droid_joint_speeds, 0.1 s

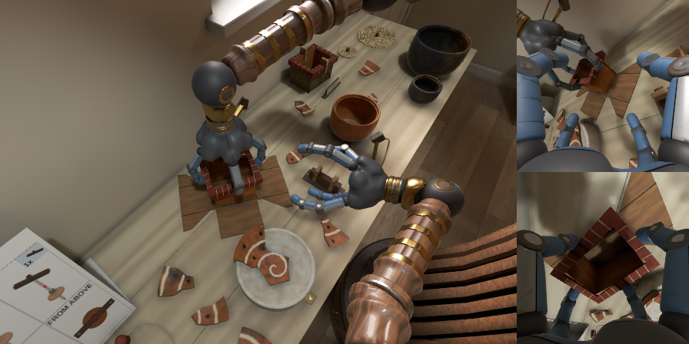R joints 22 73 -94 78 73 -82 -71, 750 -45 100, 0 0 -100, -61 79 0, 110, tips 0 -64 179, 78 2 178, -1 66 179, -79 2 179. L joints 22 56 -130 120 -30 -102 -165, 542 -74 129, 94 -17 -29, -18 -98 0, 146, tips 0 82 179, 83 0 179, 0 -83 179, -83 0 179. Torso joints 411. Base. Camera 546 334 720, 17 -53 -83, -96 -29 -2

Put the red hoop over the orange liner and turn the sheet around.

[-0.03, 0.03, 0.01, -0.17, 0.09, 0.03, -0.85, 0.52, 0.000, 0.000, 0.000, 0.000, 0.000, 0.000, 0.000, 0.000, 0.000, 0.000, 0.000, 0.000, 0.00, 0.00, 0.00, 0.00, 0.00, 0.00, 0.00, 0.25, 0.000, 0.000, 0.000, 0.000, 0.000, 0.000, 0.000, 0.000, 0.000, 0.000, 0.000, 0.000, 0.000, 0.000, 0.000, 0.00]
